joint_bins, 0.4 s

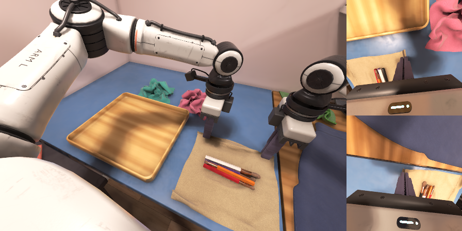R joints 99 19 -98 83 99 -86 -34, 502 -67 18, 1 0 -100, -99 -13 -1, 2. L joints 110 27 -111 92 107 -78 -22, 483 118 17, 0 0 -100, 99 12 0, 2. Torso joints 202. Base. Head 32 42. Camera 141 44 398, 63 39 -67, 53 -85 0

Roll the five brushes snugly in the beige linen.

132 131 131 134 130 124 132 6 133 130 131 133 131 124 131 6 128 128 128 128 128 128
